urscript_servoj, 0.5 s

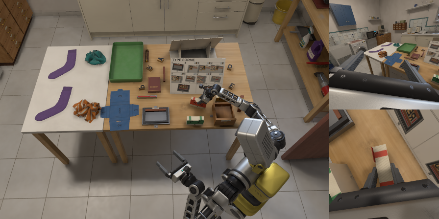R joints 61 30 -45 65 -121 76 -9, 643 -230 78, 40 23 -89, 49 -87 0, 36. L joints -11 71 68 142 -113 71 18, 368 364 448, 100 1 -7, -2 -94 -33, 110. Torso joints 390. Base. Camera 42 670 1651, 39 -35 -85, -67 -74 0
servoj([1.0686, 0.5314, -0.7904, 1.1361, -2.1156, 1.3237, -0.1525]) # right
rq_move(172) # right
servoj([-0.1953, 1.2397, 1.1787, 2.4863, -1.9712, 1.2392, 0.3075]) # left
rq_move(0) # left
set_torso([0.390])
set_base([0.000, 0.000, 0.0000])

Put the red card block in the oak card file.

servoj([1.1349, 0.6759, -0.7298, 1.3490, -1.9562, 1.5285, -0.2201]) # right
rq_move(255) # right
servoj([-0.1949, 1.2390, 1.1798, 2.4872, -1.9704, 1.2401, 0.3074]) # left
set_base([0.000, 0.000, 0.0002])
